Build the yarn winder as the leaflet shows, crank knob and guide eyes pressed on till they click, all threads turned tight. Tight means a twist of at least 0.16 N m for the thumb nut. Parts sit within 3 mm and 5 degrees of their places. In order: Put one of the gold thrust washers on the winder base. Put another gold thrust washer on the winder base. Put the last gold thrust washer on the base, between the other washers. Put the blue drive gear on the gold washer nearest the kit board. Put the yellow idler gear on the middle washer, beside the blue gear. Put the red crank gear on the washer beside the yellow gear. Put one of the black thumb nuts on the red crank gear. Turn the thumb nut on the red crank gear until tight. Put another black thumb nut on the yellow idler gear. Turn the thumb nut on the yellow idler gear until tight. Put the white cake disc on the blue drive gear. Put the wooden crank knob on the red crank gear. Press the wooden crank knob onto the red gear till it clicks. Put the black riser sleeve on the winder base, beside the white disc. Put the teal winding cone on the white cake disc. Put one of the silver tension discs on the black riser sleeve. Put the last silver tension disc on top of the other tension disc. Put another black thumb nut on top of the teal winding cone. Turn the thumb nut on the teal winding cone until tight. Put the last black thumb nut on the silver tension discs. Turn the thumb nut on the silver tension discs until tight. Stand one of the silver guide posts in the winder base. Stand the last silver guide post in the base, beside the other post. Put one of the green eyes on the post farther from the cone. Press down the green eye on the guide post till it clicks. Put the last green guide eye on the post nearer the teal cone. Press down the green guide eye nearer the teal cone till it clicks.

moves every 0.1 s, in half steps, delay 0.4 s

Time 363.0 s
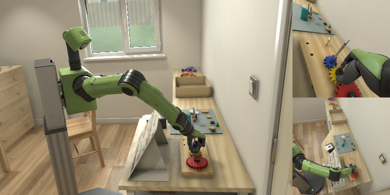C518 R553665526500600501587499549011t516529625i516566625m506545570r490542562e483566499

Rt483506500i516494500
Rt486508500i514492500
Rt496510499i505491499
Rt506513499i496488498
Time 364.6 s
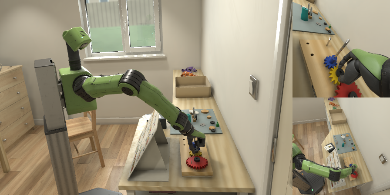C518 R553665526500600501587499549009t509531624i522564625m506545570r490542562e483566499

Rt501495500i499504500
Rt497496500i502503500
R500502500t490499500i509500500
Rt484504500i514496500
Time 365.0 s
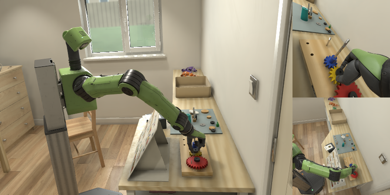C518 R553665526500600502587499549012t516529624i515567625m506545570r490542562e483566499

Rt484508500i515493500
Rt491509499i508492499
R500500500500500500500t502512499i500489498
Rt510514498i493486496
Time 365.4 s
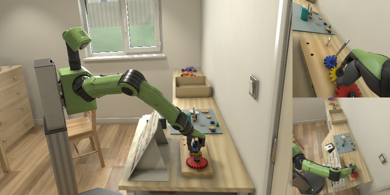C518 R553665526500600501587499549018t513524624i518570625m506545570r490542562e483566499

Rt512514498i492485496
Rt512508500i493489497
Rt512508499i493489496
Rt513508498i493489495
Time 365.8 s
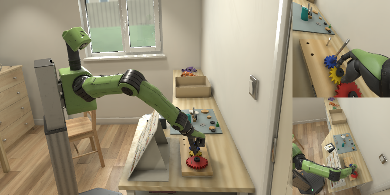C518 R553665526500600501587499549004t499534624i532561625m506545570r490542562e483566499

Rt514510497i493489495
Rt514511496i493488495
Rt514512496i493487495
Rt513514495i494486495
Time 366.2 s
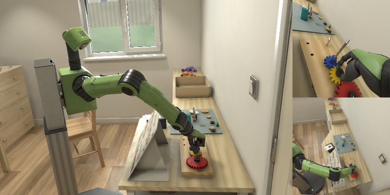C518 R553665526500600501587499549004t503534625i528562626m506545570r490542562e483566499

Rt511515495i495484495
Rt509516495
Rt503498500i497501500
Rt501495500i499504500
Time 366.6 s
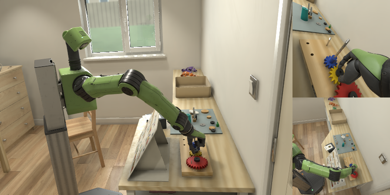C518 R553665526500600501587499549010t510530625i521566626m506545570r490542562e483566499

Rt499495499i501503499
Rt493497499i506501499
Rt486502500i513497500
Rt483507500i515493500
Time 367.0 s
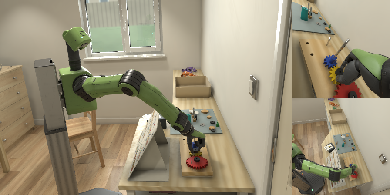C518 R553665526500600501587499549012t517529625i515568626m506545570r490542562e483566499

Rt488509500i512492500
Rt498510500i503491499
Rt507513499i495488497
Rt512515498i492485496
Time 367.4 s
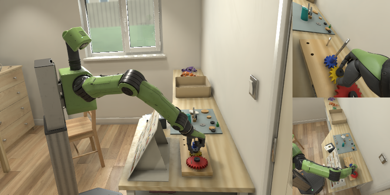C518 R553665526500600501587499549018t509524624i521570625m506545570r490542562e483566499

Rt512508499i493489497
Rt513508499
Rt513508498i493489495
Rt512510497i493489495
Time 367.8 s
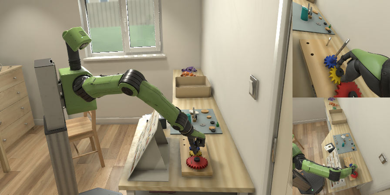C518 R553665526500600501587499549001t501536624i530560625m506545570r490542562e483566499

Rt512511496i492488495
Rt512512496i493487495
Rt512513495i494486495
Ri496485495
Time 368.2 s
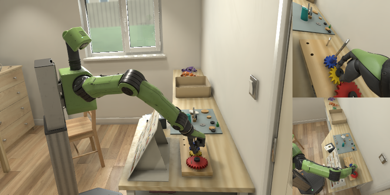C518 R553665526500600501587499549004t505534625i528562626m506545570r490542562e483566499

Rt509515495
Rt502498500i497501500
Rt501495500i499504500
Rt500494500i499505500
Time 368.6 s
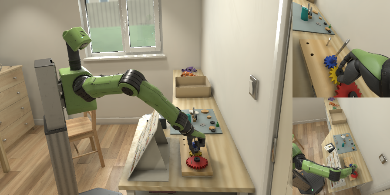C518 R553665526500600501587499549010t512530625i520565626m506545570r490542562e483566499

Rt495496500i503503500
Rt488500500i510499500
Rt483505500i515494500
Rt485508499i514492499
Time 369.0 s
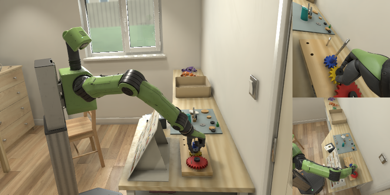C518 R553665526500600501587499549015t517527624i515569625m506545570r490542562e483566499

Rt494510499i507491499
Rt504512499i498489498
Rt511515499i493486497
Rt513509500i492488497
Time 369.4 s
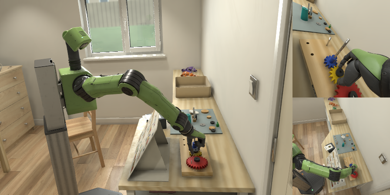C518 R553665526500600501587499549014t502527625i528567626m506545570r490542562e483566499

Ri493489496
Rt512508498
Rt512509497i493489495
Rt513510497i492489495
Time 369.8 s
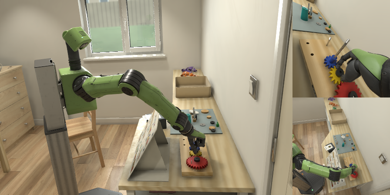C518 R553665526500600501587499549001t502536624i530560625m506545570r490542562e483566499

Rt513511496i492488495
Rt513512496i493487495
Rt512514495
Rt510515495i497485495
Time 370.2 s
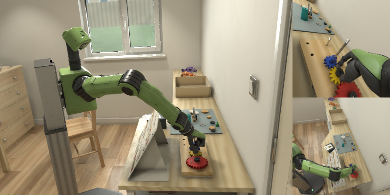C518 R553665526500600501587499549004t504534624i528562626m506545570r490542562e483566499

Rt504499500i497500500
Rt502497500i498502500
Rt501495500i499504500
Rt498496499i501503499
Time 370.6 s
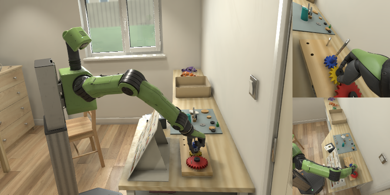C518 R553665526500600501587499549011t513529625i518566626m506545570r490542562e483566499

Rt492498499i508501499
Rt485503500i514497500
Rt484507500i516493500
Rt490509500i510491500
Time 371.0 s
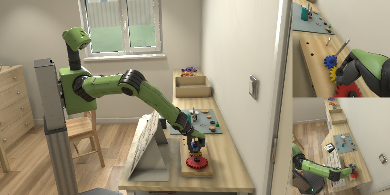C518 R553665526500600501587499549016t516526625i515569626m506545570r490542562e483566499

Rt500511500i501489499
Rt508514499i493486497
Rt511515498i491485495
Rt513509499i493488496
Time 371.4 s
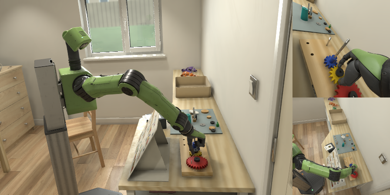C518 R553665526500600501587499549014t502527624i529568625m506545570r490542562e483566499

Ri493489496
Rt513509498
Rt513510497i492488495
Rt514511496i493488495
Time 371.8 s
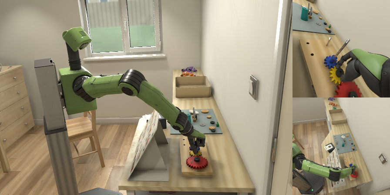C518 R553665526500600501587499549002t501535624i530561625m506545570r490542562e483566499

Rt514512495i493487494
Rt513514495i494485494
Rt512515495i495484495
hold
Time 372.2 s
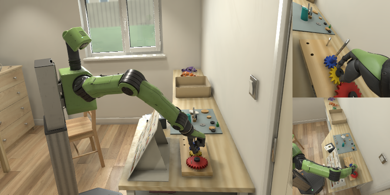C518 R553665526500600501587499549006t504533625i526563626m506545570r490542562e483566499

Rt502498500i498501500
Rt500495500i499503500
Rt498494500i499504500
Rt494496500i505502500
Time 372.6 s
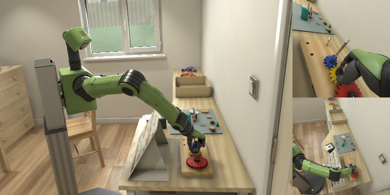C518 R553665526500600501587499549011t515529625i517567625m506545570r490542562e483566499

Rt487501500i512498500
Rt483506500i516494500
Rt485508499i513492499
Rt495510500i504491499
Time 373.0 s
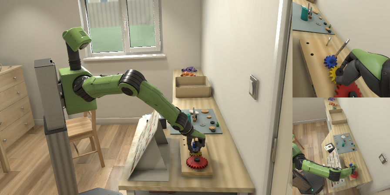C518 R553665526500600501587499549018t517525624i515570626m506545570r490542562e483566499

Rt506513499i496488497
Rt512515498i492485496
Rt513509499i493489497
hold
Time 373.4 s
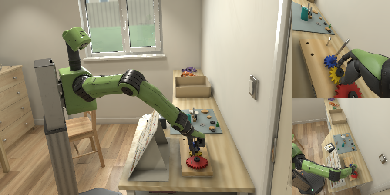C518 R553665526500600501587499549011t500529625i531565626m506545570r490542562e483566499

Rt512508499i493489496
Rt512509497i493489495
Rt513510496i493488494
Rt513511495i493488494
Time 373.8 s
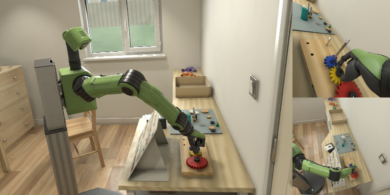C518 R553665526500600501587499549002t503536624i529560625m506545570r490542562e483566499

Rt512513495i493487495
Rt511514495i494486495
Rt509515495
Rt503498500i497500500
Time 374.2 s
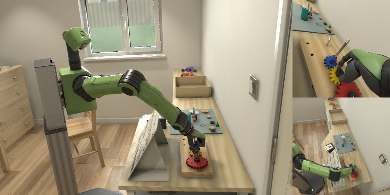C518 R553665526500600501587499549007t506532625i525563625m506545570r490542562e483566499

Rt501496500i499503500
Rt501494500i500504500
Rt497496500i502503500
Rt490499500i509500500
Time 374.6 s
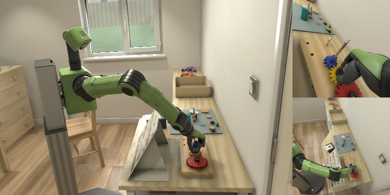C518 R553665526500600501587499549011t515530624i515566625m506545570r490542562e483566499

Rt484504500i514496500
Rt484508500i515492500
Rt491509500i508491500
Rt502512499i500489498
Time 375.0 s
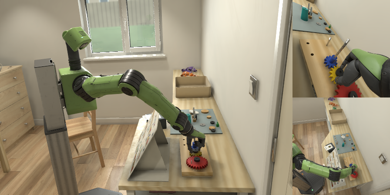C518 R553665526500600501587499549018t516525624i515570625m506545570r490542562e483566499

Rt510514498i493486496
Rt512514498i492485495
Rt512508499i493489496
Rt512508499i493489496
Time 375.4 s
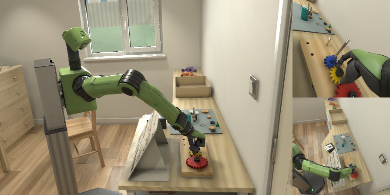C518 R553665526500600501587499549006t498532625i532562625m506545570r490542562e483566499

Rt513508498i492489496
Rt513509497i492489495
Rt514511496i493488495
Rt514513495i494487494
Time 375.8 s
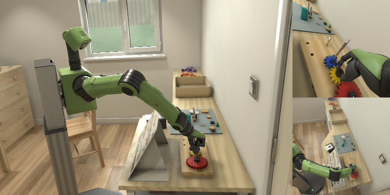C518 R553665526500600501587499549002t502536624i530560625m506545570r490542562e483566499

Rt513514495i495485495
Rt511515495i495484495
Rt509516495i498484495
Rt503498500i498501500
